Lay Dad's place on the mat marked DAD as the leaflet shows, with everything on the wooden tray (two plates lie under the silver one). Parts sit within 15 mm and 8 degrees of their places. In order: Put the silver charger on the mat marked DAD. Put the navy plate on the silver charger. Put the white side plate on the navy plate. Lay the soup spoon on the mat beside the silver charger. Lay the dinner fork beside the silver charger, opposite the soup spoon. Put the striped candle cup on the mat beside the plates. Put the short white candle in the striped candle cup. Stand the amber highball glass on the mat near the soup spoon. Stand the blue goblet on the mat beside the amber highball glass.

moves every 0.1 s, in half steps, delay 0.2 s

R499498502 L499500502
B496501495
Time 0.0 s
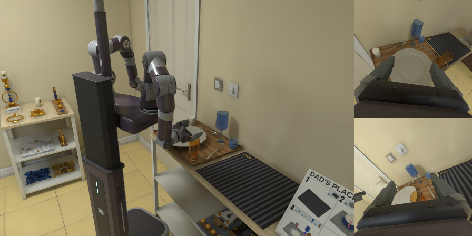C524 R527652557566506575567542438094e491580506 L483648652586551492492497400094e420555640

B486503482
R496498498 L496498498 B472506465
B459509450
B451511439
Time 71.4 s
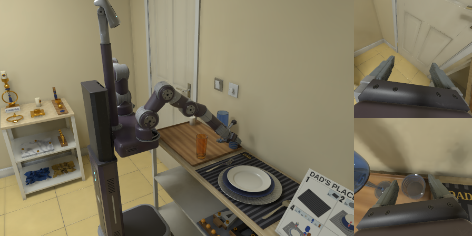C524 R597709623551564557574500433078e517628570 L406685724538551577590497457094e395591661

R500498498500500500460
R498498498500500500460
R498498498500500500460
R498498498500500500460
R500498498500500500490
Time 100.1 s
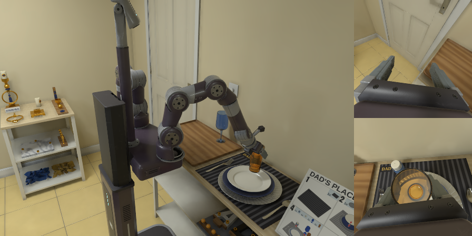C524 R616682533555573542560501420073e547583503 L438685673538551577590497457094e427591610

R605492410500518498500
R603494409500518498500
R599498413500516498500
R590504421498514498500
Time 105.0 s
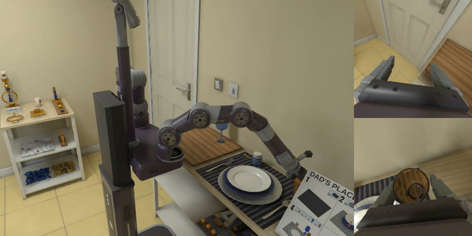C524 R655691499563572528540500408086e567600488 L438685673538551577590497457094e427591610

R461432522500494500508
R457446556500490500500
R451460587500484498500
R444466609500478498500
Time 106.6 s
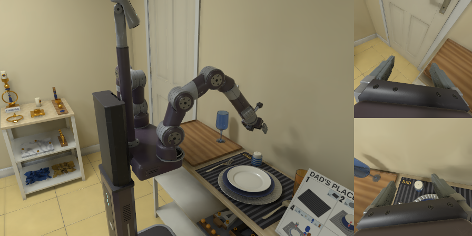C524 R610660575542568560583499444094e540573519 L438685673538551577590497457094e427591610

R433494623504472498500
R435494623504474498500
R433496623504474500500
R435498621504476500500
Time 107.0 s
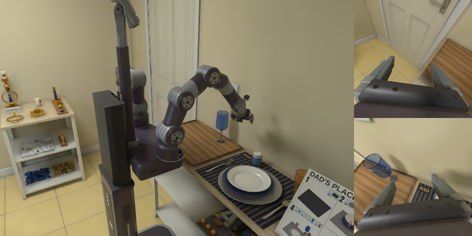C524 R597659600530566568592499460094e537575530 L438685673538551577590497457094e427591610

R438502615504478500500
R444502601504482500500
R453500584504484498500
R465498562502488498500
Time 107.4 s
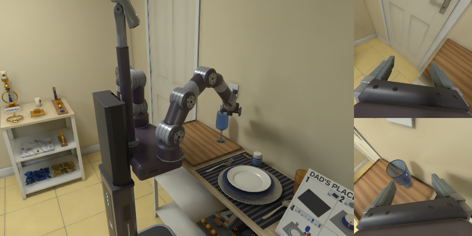C524 R584659625519565573597500475094e536581542 L438685674538551577590497457094e427591610

R476498541502492500500
R487498521
hold
hold
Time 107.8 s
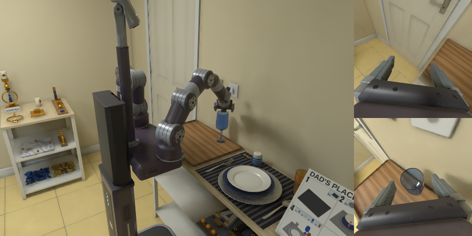C524 R577660637514564575598500482094e535584547 L438685674538551577590497457094e427591610

hold
hold
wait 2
R500498494
hold
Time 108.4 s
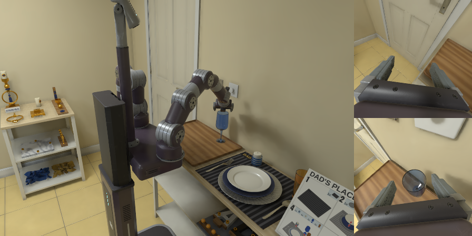C524 R577660638513564576598500483094e535584547 L438685674538551577590497457094e427591610

hold
hold
R502516506
R503536516
R505554522
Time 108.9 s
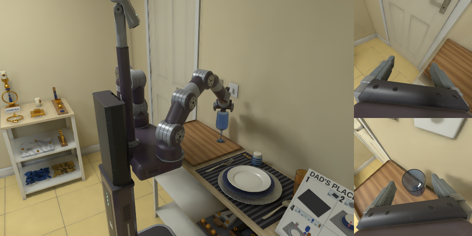C524 R577660637513564576598500483094e535585548 L438685673538551577590497457094e427591610

R507560526
R505556522
R503546518
R503534514
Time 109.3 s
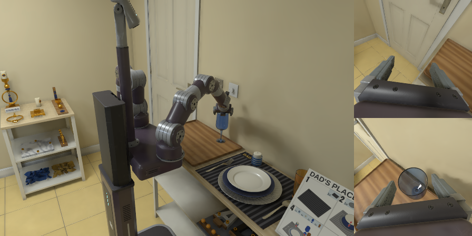C524 R578672643513564575599500483094e538595553 L438685674538551577590497457094e427591610

R501524510
R500510504
hold
R500498496
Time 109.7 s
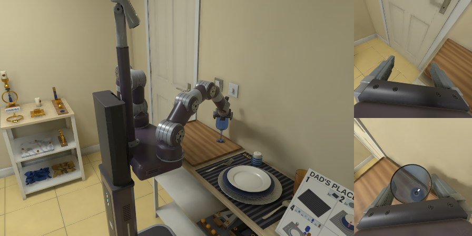C524 R579679646513564575598500483094e539601556 L438685674538551577590497457094e427591610

hold
hold
R500498498500500500460
R498498498500500500460
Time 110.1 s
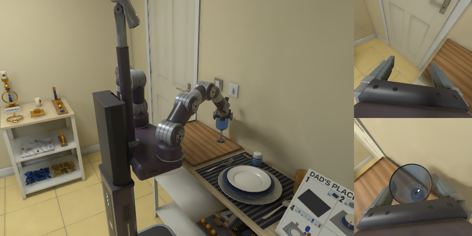C524 R579679646513564576598500483094e539601556 L438685673538551577590497457094e427591610

R498498498500500500460
R498498498500500500490
R498498496500500500490
R498498496502500500490
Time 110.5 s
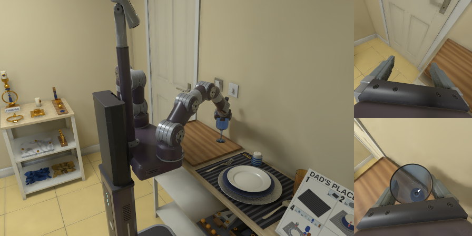C524 R579679646514564575598500483080e539601556 L438685674538551577590497457094e427591610

hold
hold
R500498498
hold
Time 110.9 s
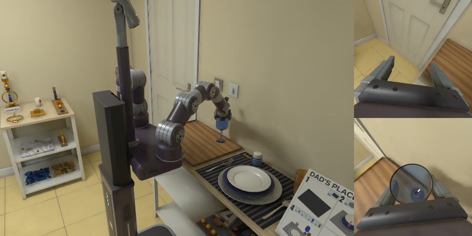C524 R579679646514564576598499483080e539601556 L438685673538551577590497457094e427591610

hold
R500476496
R502452494
R511428483500502500500
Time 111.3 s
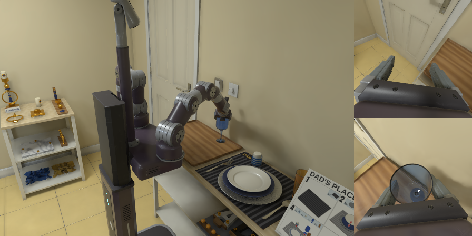C524 R579679646514564576598500483080e539600556 L438685674538551577590497457094e427591610

R520422463500506500500
R540434432500512500500
R559456405500516500500
R570474388500520500500
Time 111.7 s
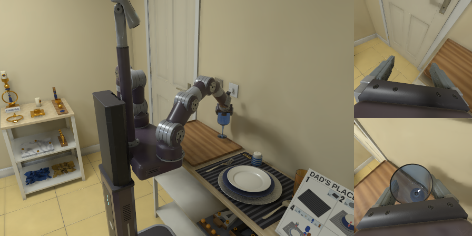C524 R582665641516564575598500480080e538588549 L438685674538551577590497457094e427591610

R574482382500522500500
R577484380500524500500
R577484378500526500500
R577486378498526500500
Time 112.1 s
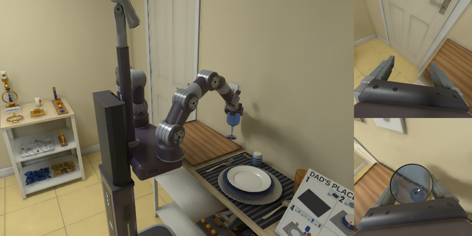C524 R597660618526564572594500466080e541581536 L438685673538551577590497457094e427591610

R577486376498526500500
R577488376500526500500
R577490376500526498500
R579492376500526498500
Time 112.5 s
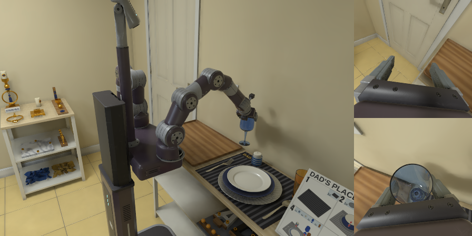C524 R613657593539564566586500449080e544577525 L438685673538551577590497457094e427591610

R579494376500528500500
R577498374500528500500
R577502374498528500500
R577506376498526500500
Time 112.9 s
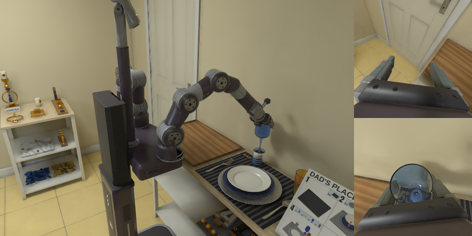C524 R629656568550564558575501434080e549578515 L438685673538551577590497457094e427591610

R575514378500526498500
R573526380500524498500
R566540389500522500500
R553558413500518500500
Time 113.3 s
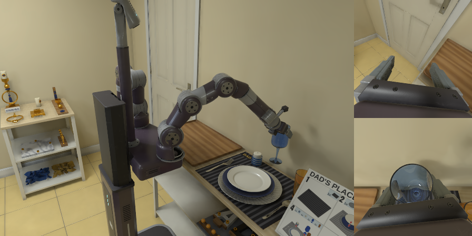C524 R645659543560564548562500422080e556582505 L438685673538551577590497457094e427591610

R535570442498512498500
R516566471
R503552488
R498536496500502500500e514522501 Le500500498
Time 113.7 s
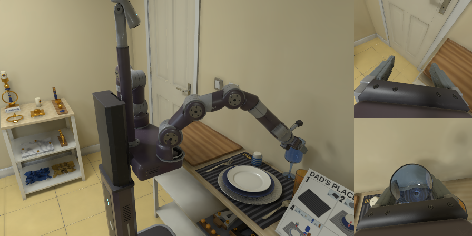C524 R655672528565564541554500416080e563593501 L438685673538551577590497457094e427591610

R498524498e510516501
R498510500e504510500
Re500504500
hold
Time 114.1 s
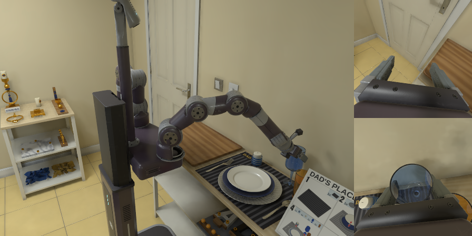C524 R656679527565564540553500415080e565597501 L438685673538551577590497457094e427591610

hold
hold
hold
R496500500
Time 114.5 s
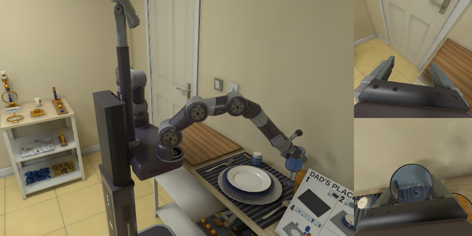C524 R656679527565564540553500415080e565597501 L438685673538551577590497457094e427591610

hold
R496500502
hold
hold
hold
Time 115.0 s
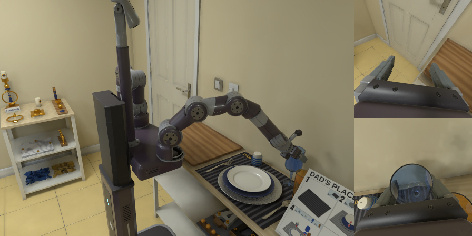C524 R655679527565564540553499415080e565597501 L438685673538551577590497457094e427591610

R498500500502500500514
hold
hold
hold
hold
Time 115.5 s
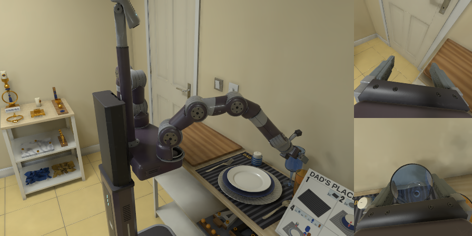C524 R655680527566564540553499415094e565597501 L438685673538551577590497457094e427591610

hold
hold
R490480495
R483458489
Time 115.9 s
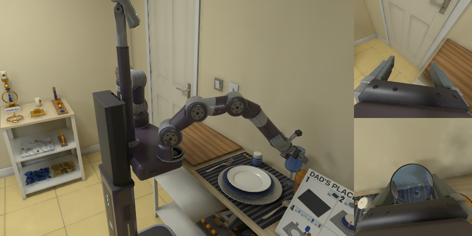C524 R655680527565564540553500415094e565597501 L438685673538551577590497457094e427591610

R473438483
R467426478
R461416472500502500500
R456412466500504502500
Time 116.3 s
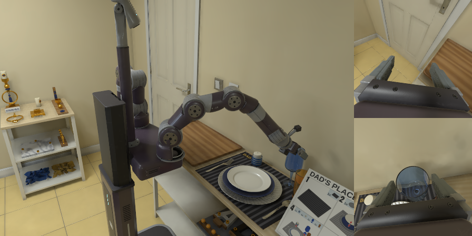C524 R651669524566564540553500415094e559588499 L438685673538551577590497457094e427591610

R449410451500506502500
R443410439500510500500
R442414423500514500500
R443424411500518502500
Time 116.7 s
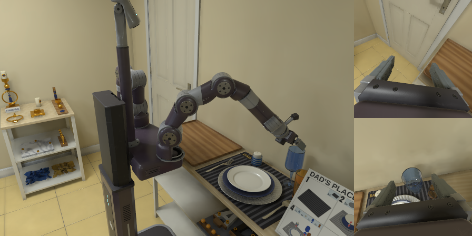C524 R641650514568563537548500412094e545572495 L438685673538551577590497457094e427591610

R450436395500522502500
R456450385500524502500
R464464380500524502500
R473476376498526502500
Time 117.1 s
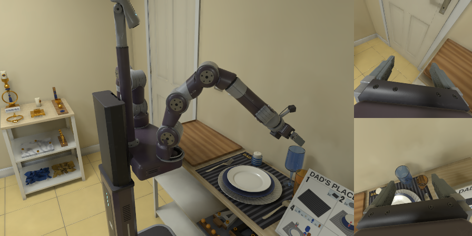C524 R630636494572564527535500406094e531562490 L438685673538551577590497457094e427591610

R480488389498524500500
R487494407500522500500
R492498429500516500500
R495500452500512500500
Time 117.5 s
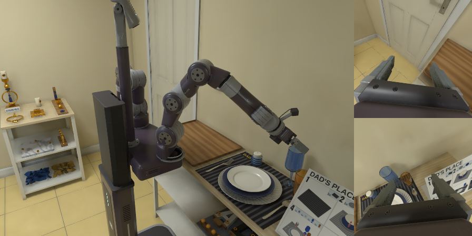C524 R626633471576564515519500402094e527561485 L438685673538551577590497457094e427591610

R497500476
hold
hold
hold
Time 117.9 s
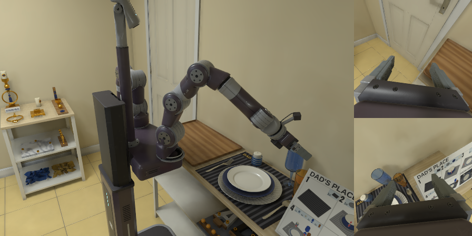C524 R625633464576564511514500401094e527561484 L438685673538551577590497457094e427591610

hold
hold
R502498500
hold
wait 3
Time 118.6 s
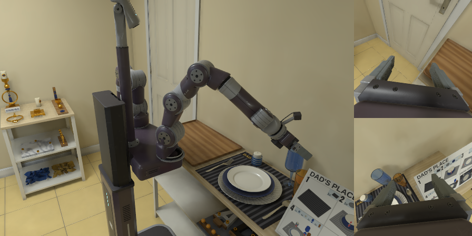C524 R625633464576564511514500401094e527561484 L438685673538551577590497457094e427591610

hold
hold
hold
hold
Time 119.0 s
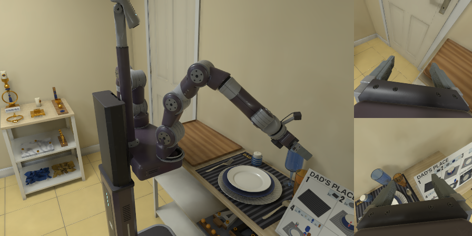C524 R625633465576564511514500401094e527561484 L438685673538551577590497457094e427591610

hold
hold
hold
hold
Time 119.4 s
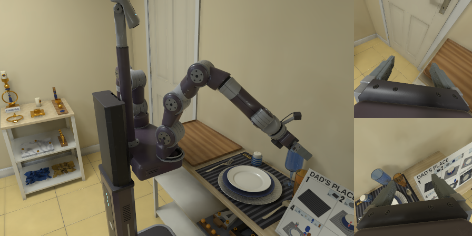C524 R625633465576564511514500401094e527561484 L438685673538551577590497457094e427591610

done
